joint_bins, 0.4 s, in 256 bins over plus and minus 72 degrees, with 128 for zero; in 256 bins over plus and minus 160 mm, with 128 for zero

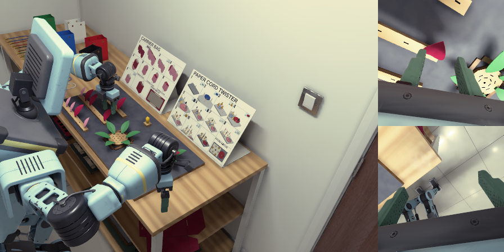R joints 30 116 19 103 118 -97 40, 420 -471 208, 0 0 -100, -35 -94 0, 110. L joints 137 41 -92 99 -80 94 -102, 536 199 94, 1 -1 -100, 32 -95 1, 46. Torso joints 280. Base. Camera 14 -1089 1062, 50 62 -61, 82 -57 9

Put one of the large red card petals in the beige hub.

128 128 128 128 128 128 128 255 127 130 129 128 127 129 106 106 128 128 128 128
